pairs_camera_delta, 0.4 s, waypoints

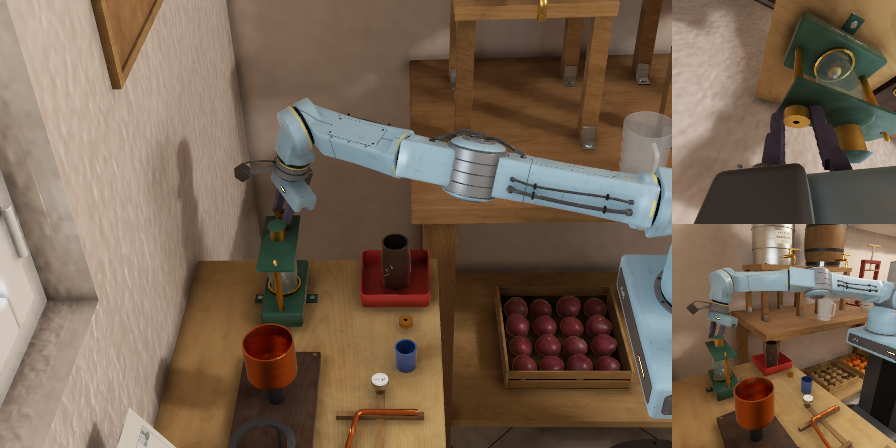R -109 -31 1740, -26 75 60, 49 64 -59, 26. Camera 1224, -6 -78 -62

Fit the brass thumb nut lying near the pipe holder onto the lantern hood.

position x=+7 y=-1 z=+2 rotation rx=-4.9 ry=+24.7 rz=+17.0 grip=-26
